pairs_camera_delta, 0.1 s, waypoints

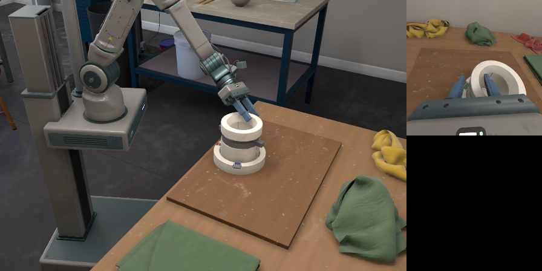R 157 -64 1316, 57 80 -18, -56 21 -80, 45. Base. Camera 1615, 1 -84 -54

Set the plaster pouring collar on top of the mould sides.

position x=-16 y=-57 z=-11 rotation rx=-0.1 ry=-0.1 rz=+0.1 | base forward=-1 left=+0 turn_left=+0.0
